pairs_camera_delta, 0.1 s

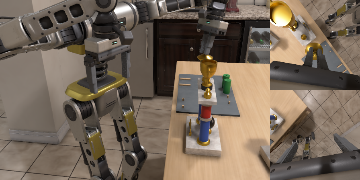R -65 -25 741, 3 90 44, -65 35 -68, 110. L 271 -152 1086, -20 93 31, -49 -37 79, 13. Camera 668, -3 -90 -44

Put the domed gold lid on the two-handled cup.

R: position x=+0 y=+0 z=+0 | L: position x=-4 y=-20 z=-48 rotation rx=+0.0 ry=-3.6 rz=-1.8 grip=-6
